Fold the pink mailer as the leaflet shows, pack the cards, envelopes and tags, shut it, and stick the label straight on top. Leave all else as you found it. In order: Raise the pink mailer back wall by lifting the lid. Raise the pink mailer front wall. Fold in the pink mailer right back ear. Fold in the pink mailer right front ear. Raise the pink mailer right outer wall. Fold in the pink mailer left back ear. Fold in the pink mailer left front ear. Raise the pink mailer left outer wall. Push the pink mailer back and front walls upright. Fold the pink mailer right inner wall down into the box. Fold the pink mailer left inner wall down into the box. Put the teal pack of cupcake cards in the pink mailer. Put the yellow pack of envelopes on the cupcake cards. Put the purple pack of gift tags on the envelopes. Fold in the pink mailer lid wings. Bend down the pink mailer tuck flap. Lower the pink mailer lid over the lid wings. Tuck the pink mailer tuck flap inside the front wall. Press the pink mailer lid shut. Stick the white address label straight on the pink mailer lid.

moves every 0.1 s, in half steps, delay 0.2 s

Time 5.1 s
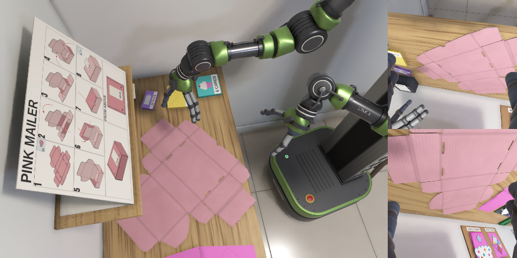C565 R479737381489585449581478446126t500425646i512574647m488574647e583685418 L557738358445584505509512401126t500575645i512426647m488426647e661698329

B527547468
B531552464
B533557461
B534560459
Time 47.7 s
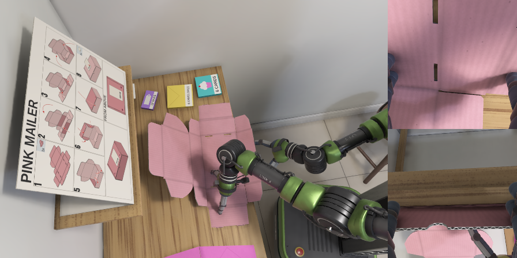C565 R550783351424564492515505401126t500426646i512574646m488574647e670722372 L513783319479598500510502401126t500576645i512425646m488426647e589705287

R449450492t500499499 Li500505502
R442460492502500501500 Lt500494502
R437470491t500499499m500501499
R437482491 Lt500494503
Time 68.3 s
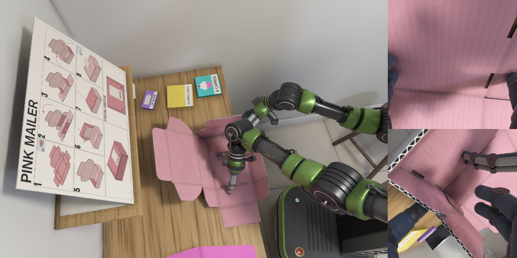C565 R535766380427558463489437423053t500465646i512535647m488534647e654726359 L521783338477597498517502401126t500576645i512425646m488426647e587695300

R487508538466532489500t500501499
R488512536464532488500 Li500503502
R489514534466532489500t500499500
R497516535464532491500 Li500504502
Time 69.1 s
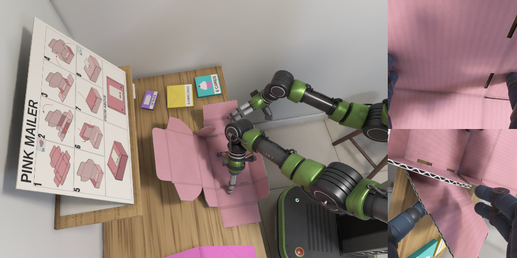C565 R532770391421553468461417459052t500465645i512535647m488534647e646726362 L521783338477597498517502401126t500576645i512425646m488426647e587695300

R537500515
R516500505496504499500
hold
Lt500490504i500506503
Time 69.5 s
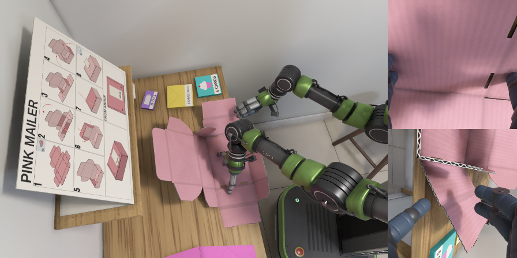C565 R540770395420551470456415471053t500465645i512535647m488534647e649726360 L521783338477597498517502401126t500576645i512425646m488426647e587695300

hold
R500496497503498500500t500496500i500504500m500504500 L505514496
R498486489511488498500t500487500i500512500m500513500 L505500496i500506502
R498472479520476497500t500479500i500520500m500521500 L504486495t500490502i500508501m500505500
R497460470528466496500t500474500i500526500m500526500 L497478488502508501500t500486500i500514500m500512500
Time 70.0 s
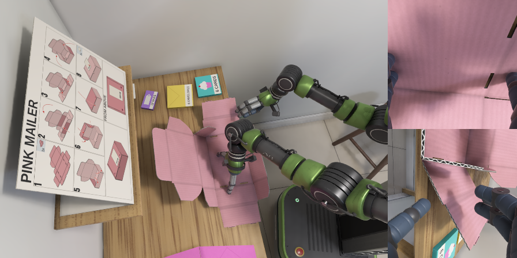C565 R540770395420552470456415471056t500463645i512536647m488536647e649726359 L521783338477597498517502401126t500575645i512425647m488426647e587696300

R499452467532460497500t500472500i500528500m500527500 L488474476505514504500t500489500i500511500m500512500
R501452466535460496500t500479500i500522499m500521499 L485472464506520505500t500492499i500509499m500511500
R501454466535458496500i500513499 L485472457506522505500t500491499i500510499m500511500
R498458469534458495500 L487474453506524505500t500490499i500510499m500511499
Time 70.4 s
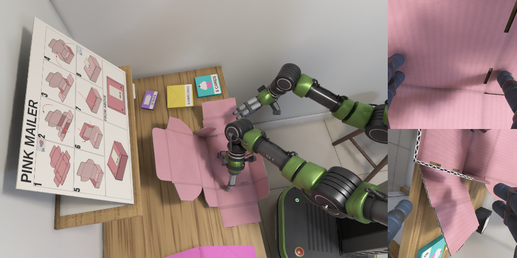C565 R539765391427558465461421452116t500433646i512566647m488566648e649726360 L520780336477597500513503401108t500562646i512438647m488437647e591702295

R494462471532458497500 L488476452506524505500t500490500i500511500m500511500
R490468473532458497500 L492480454506524505500t500489500i500512500m500511500
R489474472532458497500 L493482455507524508500t500488500i500512500m500513500
R487480470531456498500 L494484458507522508500t500489500i500512500m500512500
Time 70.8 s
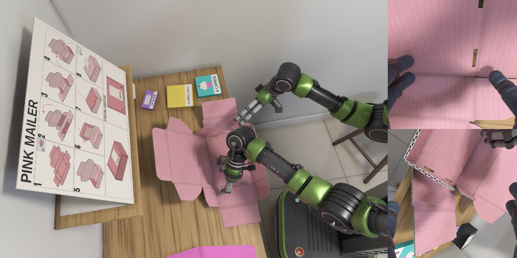C565 R539759386436567461472433432126t500425646i512574646m488574646e647726361 L517776330475597507500507400085t500551646i512449647m488450646e596709286

R485488469530456497500 L494484458508522509500t500498500i500501500m500501500
R482494467530454497500 L493482460510522507500t500488498i500510499m500509499
R481502466530454497500 L491480461510522507500t500497500i500503500m500503500
R480508463528454499500 L490478463508522506500t500491499i500507500m500507500
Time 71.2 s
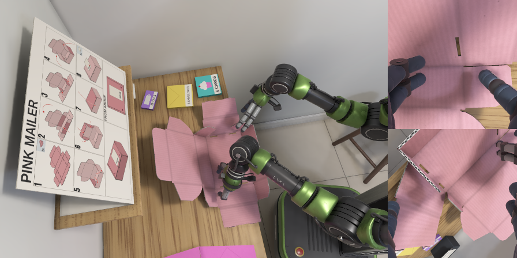C565 R537756382447574459488446417126t500425646i512574646m488574646e643726362 L516774324473595514488511401065t500541646i512460647m488459647e602715279

R481510461527454497500 L489478464507522508500t500481496i500516498m500516498
R483514460527454497500 L488476469507522508500t500501500i500501500m500501500
R485518459527454497500 L488478469507522508500t500505501
R485522459527454497500 L487478473507524508500
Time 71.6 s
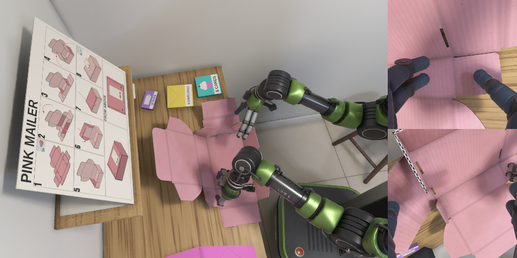C565 R534757377459581459509459409126t500425646i512574646m488574646e640726363 L514771318472594521476515404039t500527644i512471646m488470646e605718273

R487524458526454499500 L489482472505524506500
R487528458527454497500 L488486476505524506500
R487528458527454497500 L489490477505522506500
R485530459528454499500 L491494481507522508500
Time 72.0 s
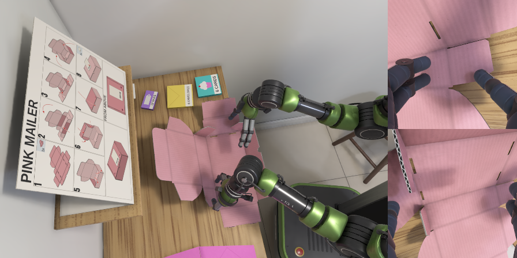C565 R532761371470587462531471409126t500425646i512574646m488574646e637726363 L512768315472592528464517408053t500536646i512466646m488465646e607720269

R486532462528454499500 L492498484507522508500
R485532464528454499500 L493502485508522509500
R482534467528454496500 L492504487508522509500
R479534472529456494500 L492506487508522509500
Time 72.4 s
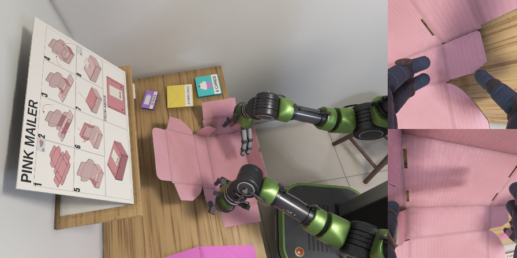C565 R529766365480593469552484416126t500425646i512574646m488574646e635725362 L510767312473590534452518414054t500536646i512466646m488465646e610721266

R474538478530456493500 L494506488508522509500
R466538489532458491500 L494508488508522509500
R461538499532460491500 L494508491507522510500
R468534503523472492500 L494510491507520510500
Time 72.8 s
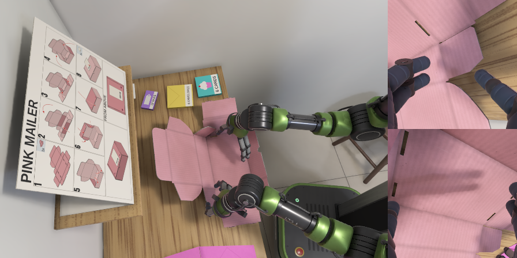C565 R526772361489598481570494429126t500425646i512574646m488574646e630725361 L509768310474587541442520421054t500536646i512466646m488465646e612722263

R482532504 L494510491509520512500
R493530502
R500528500 L499502494
R502528501
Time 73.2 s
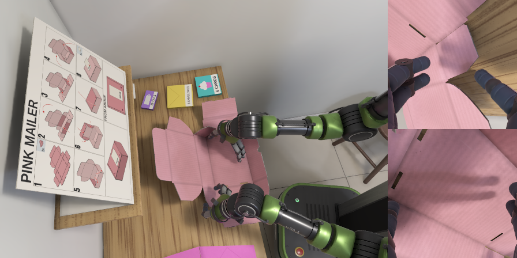C565 R521778362496600491580498440126t500425646i512574646m488574646e624723360 L508770309474584548432520429054t500536646i512466646m488465646e614723261

R503528500
R502528501
R501526498
R501520498
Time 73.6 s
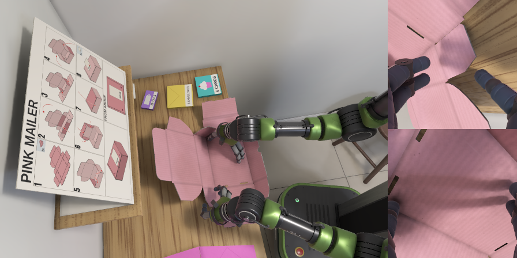C565 R521782362496600492580498440126t500425646i512574646m488574646e624723360 L507770309474583549431519431054t500536646i512466646m488465646e614723261

hold
Ri500498501
hold
hold
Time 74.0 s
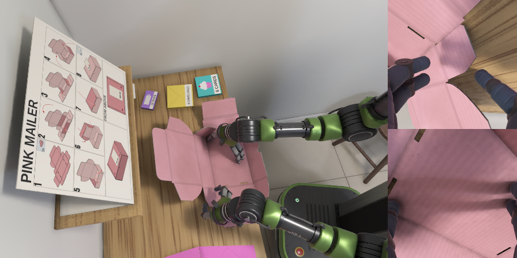C565 R521783362495600492580499440126t500425646i512576646m488574646e624723360 L508770309474583549431519431054t500536646i512466646m488465646e614723261

hold
Ri500496502 L498500496
L496504495
L498522499
Rt500499499i500495502 L501540506
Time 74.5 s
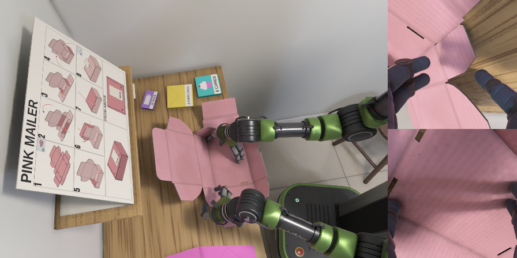C565 R521783362495600492580499440126t500425646i512576646m488574646e624723360 L507770308474583549431519431054t500536646i512466646m488465646e614723261

L510550513501500498500
L517544517504498498500
Ri500494503 L529520519505496496500
L536494519508492493500
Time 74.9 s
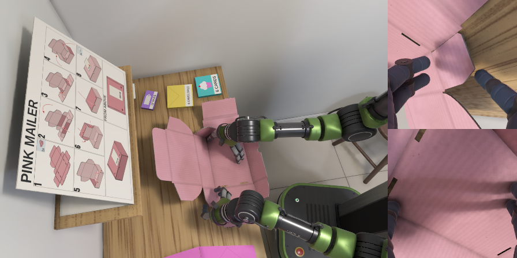C565 R521783362495600492580499440126t500425645i512576646m488574646e624723360 L508776310474583550431520431054t500536646i512466646m488465646e614723261

L541474523509490492500
Ri500493502 L540462527512486487500
Rt500499500i500493502 L534458535515480483500
L527456540517472477500t500499500
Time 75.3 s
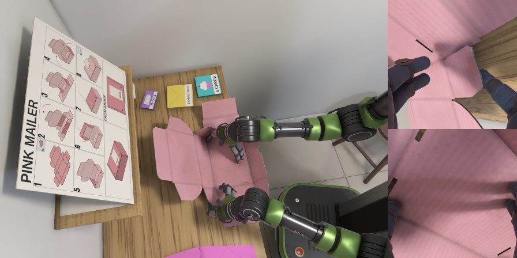C565 R521783362496600492580499440126t500425645i512575646m488574646e623723360 L514774313475581552435526428055t500537646i512466646m488465646e617724260

Rt500500501i500493503 L518458546516468475500
L509462549515464473500
Ri500492503 L500470550515462473500
L495476551513462472500t500498499
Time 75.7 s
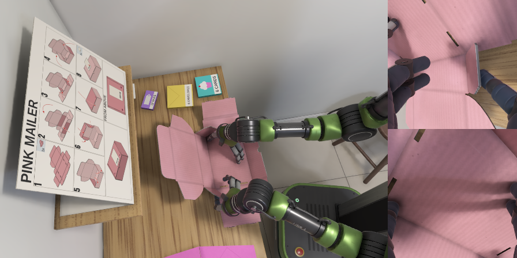C565 R521783362495600492580499440126t500425646i512575646m488574646e624723360 L518768319476580555451539422055t500537646i512466646m488465646e616723262

L492482551513462472500
L488486550511462471500
Ri500491503 L484496553510462473500t500498500
L481504556512462474500t500498500
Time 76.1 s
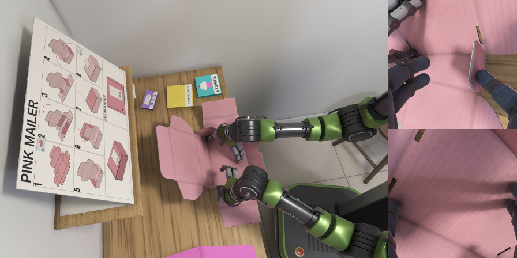C565 R521783362495600492580499440126t500425646i512575646m488574646e624723360 L517765327476579556474550417054t500537645i512466646m488465646e609720267

L478516556510466480500
Rt500501500i500491504 L478526556508472486500
L476534552505480494500
Ri500490504 L475536544503488500500
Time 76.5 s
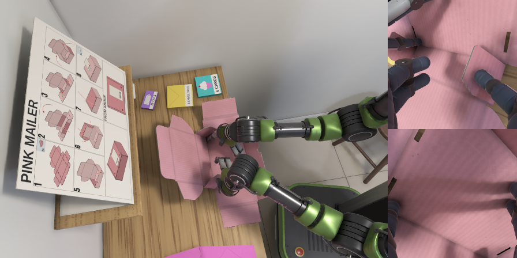C565 R521783362495600492580499440126t500425646i512575646m488574646e624723360 L514766335475579555496556417053t500536645i512466646m488465646e601716273

L475536531502494504500t500499500
L475530521501498506500t500499501
Ri500489504 L477528515t500500501
L481520509
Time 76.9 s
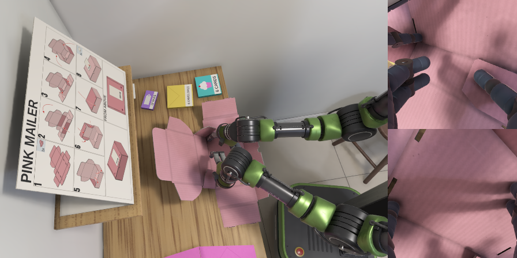C565 R521783362495600492580499440126t500425645i512575646m488574646e624723360 L510772341472579555500557418052t500535645i512466646m488465646e597713277

Ri500489504 L500498497500500500500
L519476484501500496500t500501500
Ri500488504 L533456469500504493500t500502500
L537450457499508494500
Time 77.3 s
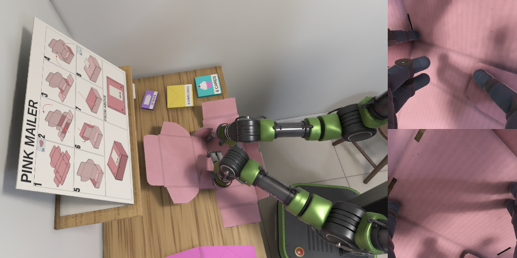C565 R521783362495600492580499440126t500425645i512575646m488574646e624723360 L509772342471579555500557418052t500535646i512466646m488465646e596713278

L534450448496518502500
Ri500488504 L530452443492526511500
L524450441491532518500
L521446441489536524500
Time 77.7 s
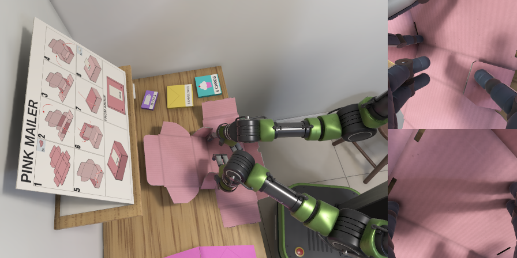C565 R521783362495600492580499440126t500424645i512575646m488574646e623723360 L514765334476580556494556417054t500536646i512466646m488465646e602717273

Ri500487503 L520440443489538524500
L520440445489534524500
Ri500487504 L531458458497512518500
L543482472506486509500
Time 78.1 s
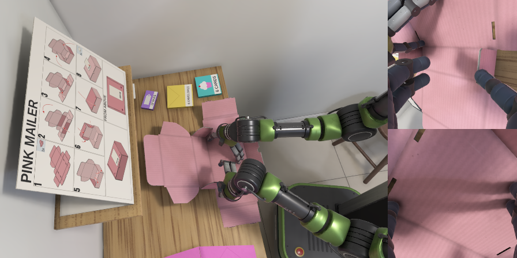C565 R521783362495600492580499440126t500424645i512575646m488574646e624723360 L517756325476579556472550418054t500536646i512466646m488465646e609720267

Rt500502501 L555502483513466502500
L558512488516456499500
Ri500486505 L560516492517452497500
L560516492518450496500
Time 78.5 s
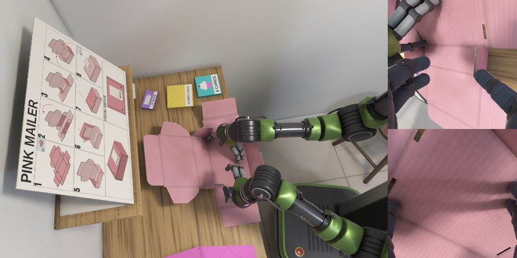C565 R521783362495600492580499440126t500424645i512575646m488574646e624723360 L524754322467576556479552417054t500536646i512466646m488465646e618723262

L560516492518450496500
Ri500486505 L560516492518450496500
L560518492520450497500
Rt500503501 L558518493518454496500
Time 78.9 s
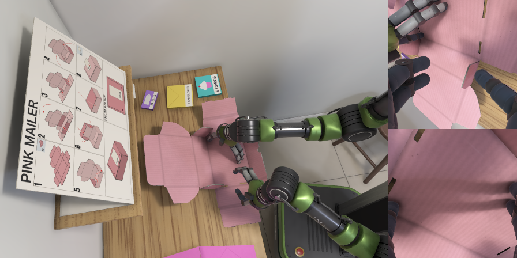C565 R521783362495600492580499440126t500424645i512575646m488574646e623723360 L533756320454572553502560420054t500536646i512466646m488465646e627725258

L544514495514466498500
hold
hold
Rt500503502i500485505 L503502500501496498500
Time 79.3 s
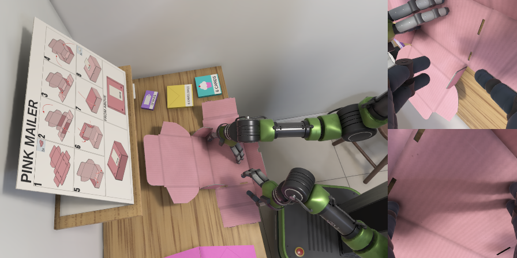C565 R521783362496600492580499440126t500424645i512575646m488574646e623723360 L540758319444568548518566427054t500536646i512466646m488465646e634726253

L500500500
hold
hold
L516504499506486499500
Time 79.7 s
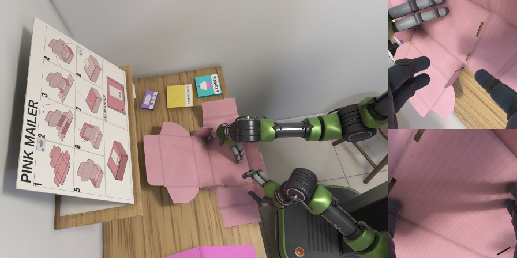C565 R521783362495600492580499440126t500424646i512574647m488574646e623723360 L541759319444568547520566428054t500536646i512466646m488465646e634726253

L534510498511472498500
L551514495515460496500
L558516496518454496500
L559518494518450496500
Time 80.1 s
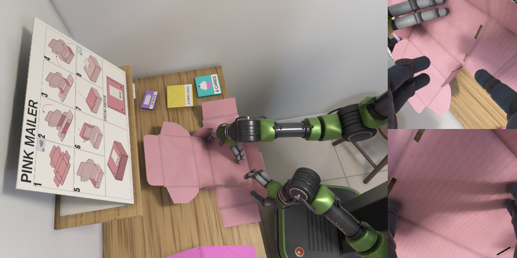C565 R521783362495600492580499440126t500425646i512574646m488574646e624723360 L544759319440567544528569433054t500536646i512466646m488465646e637726251

Rt500504501i500485505 L560518492520450497500
L559516494520450497500
L556520494518452496500
Ri500484505 L537534500512464497500
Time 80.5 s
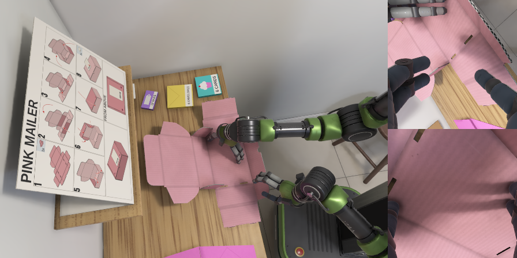C565 R521783362495600492580499440126t500425645i512575647m488574646e623723360 L553762317431564533545574450054t500536646i512466646m488465646e642726245

L516550505
L493554510503494500500
L474546511500504500500
L462520511497510500500
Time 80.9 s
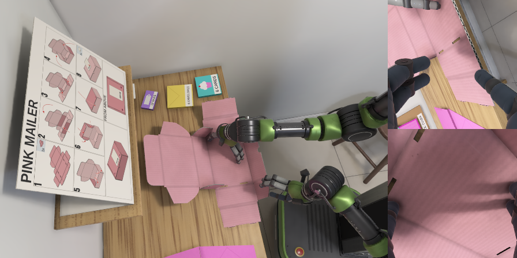C565 R521783362496600492580499440126t500425645i512574647m488574646e623723360 L558768317427563525552576461054t500536646i512466646m488465646e643726243

L450496510496516502500
L447474518492524504500
L447462528489532504500
L451460543485538507500
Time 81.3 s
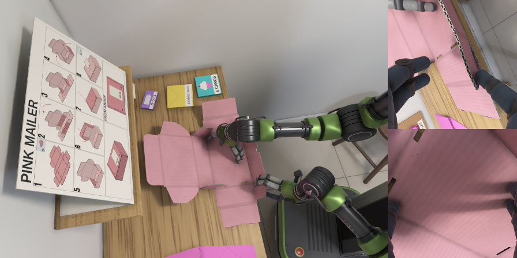C565 R521783362496600492580499440126t500424645i512574647m488574646e623723360 L551769319428563529549576456054t500537646i512466646m488465646e641726247

Rt500505502 L456464552484542508500
L468474561483546510500t500498499
L477484565483548510500t500497499
L485494564484548508500
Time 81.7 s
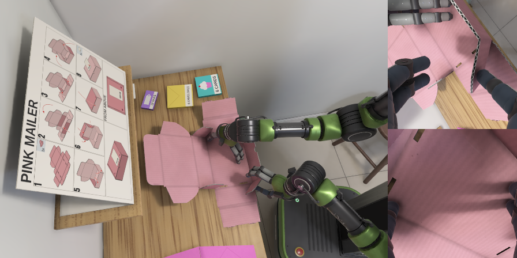C565 R521783362496600492580499440126t500425645i512574647m488574646e623723360 L545764326433563539535573442056t500538646i512466646m488465646e635726253

L490504560485550507500
Rt500505502 L494514555488550506500t500497500
Rt500505502 L498520550492552504500t500497500
Rt500505503i500484504 L503526547496552502500
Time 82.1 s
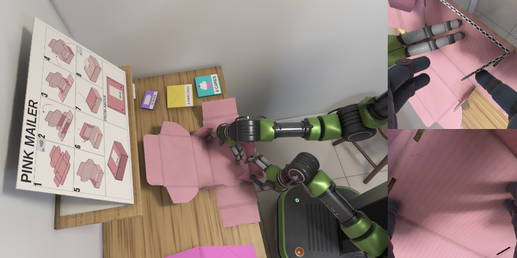C565 R521783362496600492580499440126t500425645i512574647m488574646e623723360 L543764336442564550515569429054t500536645i512466646m488465646e631726258

L509530542499552502500
L515534536500550503500
L521536533501548506500
Ri500484505 L523532527498542509500t500501500
